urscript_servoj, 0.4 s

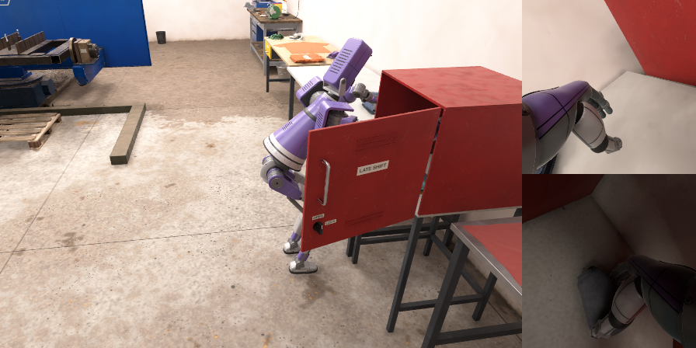R joints 116 37 -81 72 58 -79 29, 665 -257 814, -23 -28 -93, 97 0 -24, 85, tips 15 -3 124, 21 97 125, 4 97 125, -13 97 122. L joints 76 58 -28 137 40 -81 48, 519 191 928, 34 -6 -94, -93 14 -34, 47, tips 15 -16 124, 21 -78 125, 4 -78 125, -12 -78 122. Torso joints 291. Base. Camera -528 -1834 1742, 12 86 -50, 99 -14 0
servoj([2.0311, 0.6408, -1.4159, 1.2481, 1.0074, -1.3789, 0.5084]) # right
rq_move(28) # right
set_thumb([0.015, -0.003, 0.124]) # right
set_index([0.021, 0.097, 0.125]) # right
set_middle([0.004, 0.097, 0.125]) # right
set_ring([-0.013, 0.097, 0.122]) # right
servoj([1.3193, 1.0081, -0.4967, 2.3993, 0.6996, -1.4206, 0.8368]) # left
rq_move(131) # left
set_thumb([0.015, -0.016, 0.124]) # left
set_index([0.021, -0.078, 0.125]) # left
set_middle([0.004, -0.078, 0.125]) # left
set_ring([-0.012, -0.078, 0.122]) # left
set_torso([0.291])
set_base([0.000, 0.000, 0.0000])

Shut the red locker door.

servoj([2.0333, 0.6417, -1.4103, 1.2475, 1.0080, -1.3742, 0.5084]) # right
rq_move(8) # right
set_thumb([0.015, -0.008, 0.124]) # right
set_index([0.021, 0.102, 0.125]) # right
set_middle([0.004, 0.102, 0.125]) # right
set_ring([-0.013, 0.102, 0.122]) # right
rq_move(132) # left
set_index([0.021, -0.077, 0.125]) # left
set_middle([0.004, -0.077, 0.125]) # left
